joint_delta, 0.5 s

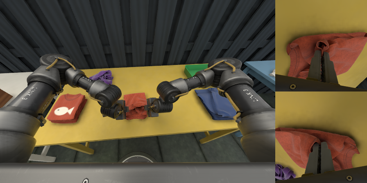R joints 86 19 -111 125 -60 -44 90, 451 -62 852, 41 29 -86, -89 -8 -45, 3. L joints 88 14 -114 129 -69 -47 112, 439 77 853, 46 -22 -86, 89 7 45, 4. Torso joints 727. Base. Camera 128 0 1419, 65 0 -76, 0 -100 0

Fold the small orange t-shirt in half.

R495504497520493509521502 L495502497510498502509496 B500500500
